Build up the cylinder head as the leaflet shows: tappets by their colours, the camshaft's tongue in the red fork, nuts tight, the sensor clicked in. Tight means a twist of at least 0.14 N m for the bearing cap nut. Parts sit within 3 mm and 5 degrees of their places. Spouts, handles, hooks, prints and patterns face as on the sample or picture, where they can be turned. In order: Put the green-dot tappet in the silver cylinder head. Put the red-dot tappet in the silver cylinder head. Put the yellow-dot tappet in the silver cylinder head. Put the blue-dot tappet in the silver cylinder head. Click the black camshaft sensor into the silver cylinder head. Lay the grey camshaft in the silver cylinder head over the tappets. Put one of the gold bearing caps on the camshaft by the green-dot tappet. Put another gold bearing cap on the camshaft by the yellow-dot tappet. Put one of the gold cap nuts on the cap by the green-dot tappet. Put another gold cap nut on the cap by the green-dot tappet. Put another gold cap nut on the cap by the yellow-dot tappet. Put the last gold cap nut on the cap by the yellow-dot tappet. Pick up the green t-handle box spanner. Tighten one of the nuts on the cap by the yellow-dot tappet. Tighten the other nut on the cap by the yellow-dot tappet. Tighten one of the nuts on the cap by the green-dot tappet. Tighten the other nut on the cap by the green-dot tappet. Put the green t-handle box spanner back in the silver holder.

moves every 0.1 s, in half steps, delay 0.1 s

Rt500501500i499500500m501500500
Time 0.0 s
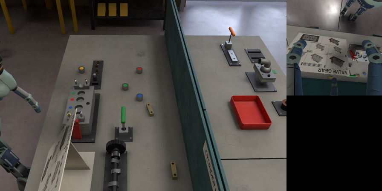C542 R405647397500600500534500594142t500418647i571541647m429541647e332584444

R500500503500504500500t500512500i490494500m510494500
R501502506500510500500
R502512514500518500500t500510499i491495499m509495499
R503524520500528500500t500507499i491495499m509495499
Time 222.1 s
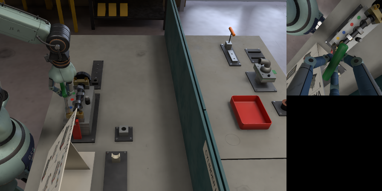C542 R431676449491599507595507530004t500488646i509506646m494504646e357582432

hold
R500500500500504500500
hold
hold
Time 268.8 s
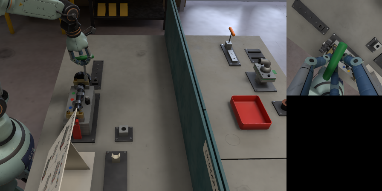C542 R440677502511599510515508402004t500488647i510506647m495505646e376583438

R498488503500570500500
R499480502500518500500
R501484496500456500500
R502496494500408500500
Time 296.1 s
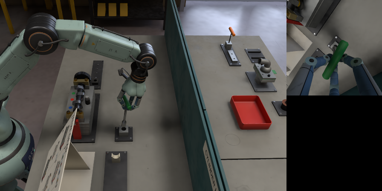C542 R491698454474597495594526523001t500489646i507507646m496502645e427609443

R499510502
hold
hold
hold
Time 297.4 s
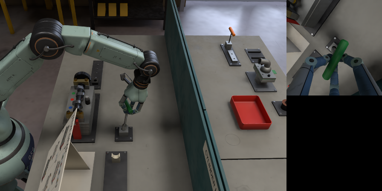C542 R492703454471596499593529524001t500489646i508507646m497502645e430613443

R490504490509500492500t500507497i488496494
R490502490509500492500
R493502492508500493500t500508496
Rt500501501i499502502m500498501
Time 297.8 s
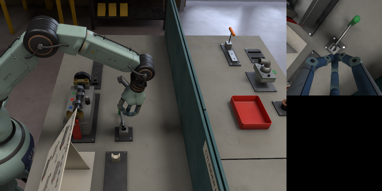C542 R491704452476597505594522526000t500492645i508501645m496504645e427609440

R498500499501500498500t500502501i498502502
Rt500503501i497501501
Rt500501499i497500499
Rt500504498i493498497m506495497
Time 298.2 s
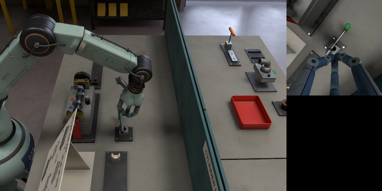C542 R490704452478597507595519526000t500492647i508503647m495505647e425608440

Rt500505498
R498500503498500499500t500504498i495498497m505496497
R493498510496502495500t500496500i502502499m497501499
R487500520492506487500t500486500i511508500m486506500
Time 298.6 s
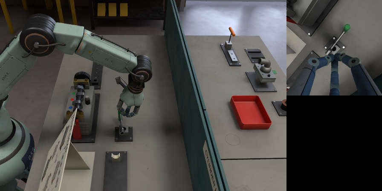C542 R490704452478597507595519526000t500492647i508503647m495504647e425608440

R481510533487510480500t500482500i515510500m482509500
R475520541485512476500
R476530539488510476500i508505500m491505500
R480534530490508480500
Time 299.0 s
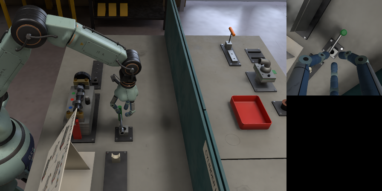C542 R486706458492600499598508518031t500476647i520511647m481511647e418602443

R489532514
R496526505
R500514500500500500500
R500504500
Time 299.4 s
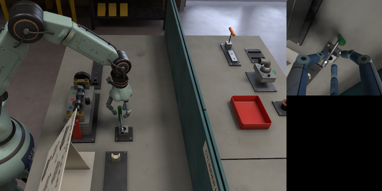C542 R484713462500600495599500515038t500473647i523513647m477513647e416601446

hold
hold
R500502500
R501506498
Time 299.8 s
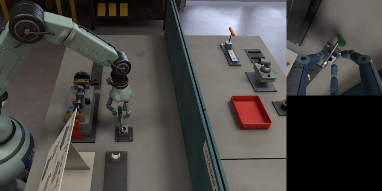C542 R484714462500600495599500515038t500473647i524513647m477513647e416601446

R501510498
R501512498
R500512500
R500512500
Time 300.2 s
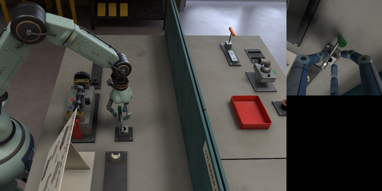C542 R484716462500600495599500515038t500473647i524513647m477513647e417601446

R500510500501500498500
R501510498
R501510498
R500512500
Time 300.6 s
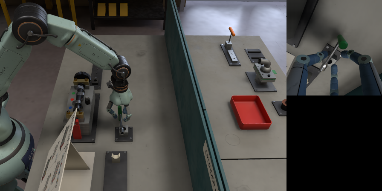C542 R484718461501600495599500515038t500473647i524513647m477513647e418602446

R500512500
R500512500
R500510500500502500500
R500510500
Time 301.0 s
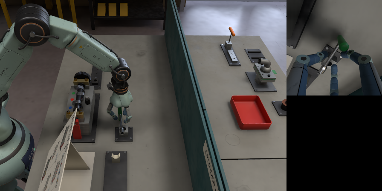C542 R484721461501600495599500514038t500473647i524513647m477513647e419603447

R500512500
R500512500
R500512500
R500510500
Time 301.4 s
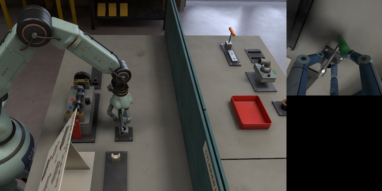C542 R484723461501600495599500514038t500473647i524513647m477513647e420604447

R500510500
hold
hold
Rt500502500i499499500m502499500
Rt500506500i495497500m505497500
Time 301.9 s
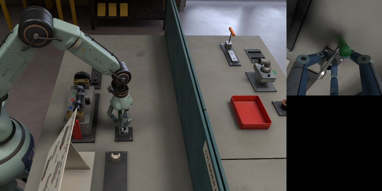C542 R484725461501600495599500514038t500473647i524513647m477513647e421605447

hold
Rt500506500i495498500m505497500
Rt500506500i495497500m505497500
Rt500506500i495497500m505497500
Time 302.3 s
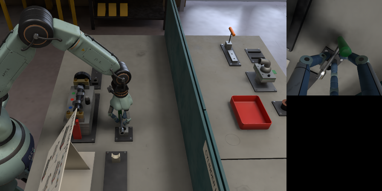C542 R484725461501600495599500514025t500480647i519511647m482510647e421605447

Rt500506500i495497500m505497500
Rt500506500i495497500m505497500
Rt500501499i495497499m501499499
Ri494496499
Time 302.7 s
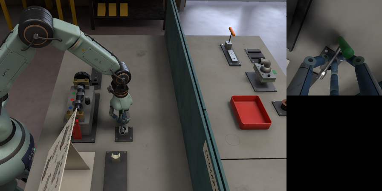C542 R484725461501600495599500514015t500485648i514509647m487508648e421605447

Ri494496499
hold
Rt500509496i493495495m508495496
Rt500519490i482488486m520488487
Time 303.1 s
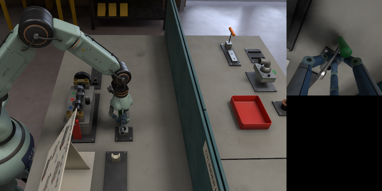C542 R484725461501600495599500514013t500484647i509507647m486508646e421605447

Rt500527484i474482476m529483478
Rt500526484i475482477m525484479
Ri476483478
hold
